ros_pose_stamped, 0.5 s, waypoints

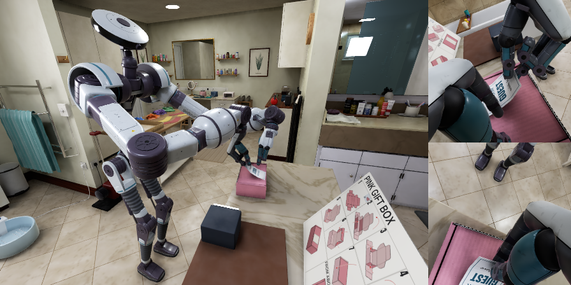R 673 16 130, 61 4 -79, -79 17 -59, 0, tips 22 50 153, 25 66 155, 9 56 79. L 721 97 115, -20 -3 -98, -14 99 0, 15, tips 19 -32 154, 23 -81 155, 8 -54 93. Base. Camera 834 -812 585, -34 86 -38, 93 36 -3
right_pose: {position: {x: 0.6731, y: 0.0161, z: 0.1299}, orientation: {x: -0.616, y: 0.719, z: -0.193, w: 0.257}}
right_gripper: {position: 0.0000}
right_thumb: {thumb_x: 0.0221, thumb_y: 0.0503, thumb_z: 0.1527}
right_index: {index_x: 0.0253, index_y: 0.0658, index_z: 0.1548}
right_middle: {middle_x: 0.0088, middle_y: 0.0561, middle_z: 0.0786}
left_pose: {position: {x: 0.7215, y: 0.0973, z: 0.1148}, orientation: {x: 0.069, y: -0.992, z: 0.009, w: 0.101}}
left_gripper: {position: 0.0147}
left_thumb: {thumb_x: 0.0185, thumb_y: -0.0325, thumb_z: 0.1544}
left_index: {index_x: 0.0231, index_y: -0.0809, index_z: 0.1552}
left_middle: {middle_x: 0.0081, middle_y: -0.0541, middle_z: 0.0927}
base: {forward: 0.0000, left: 0.0000, turn_left: 0.000}

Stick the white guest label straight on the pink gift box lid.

right_pose: {position: {x: 0.6662, y: 0.0129, z: 0.1227}, orientation: {x: -0.644, y: 0.692, z: -0.198, w: 0.259}}
right_thumb: {thumb_x: 0.0231, thumb_y: 0.0534, thumb_z: 0.1516}
right_index: {index_x: 0.0254, index_y: 0.0617, index_z: 0.1537}
right_middle: {middle_x: 0.0088, middle_y: 0.0551, middle_z: 0.0817}
left_pose: {position: {x: 0.7323, y: 0.0908, z: 0.1258}, orientation: {x: 0.069, y: -0.992, z: 0.008, w: 0.102}}
left_gripper: {position: 0.0119}
left_thumb: {thumb_x: 0.0216, thumb_y: -0.0350, thumb_z: 0.1536}
left_index: {index_x: 0.0229, index_y: -0.0803, index_z: 0.1552}
left_middle: {middle_x: 0.0080, middle_y: -0.0541, middle_z: 0.0927}
base: {forward: -0.0001, left: 0.0000, turn_left: 0.000}
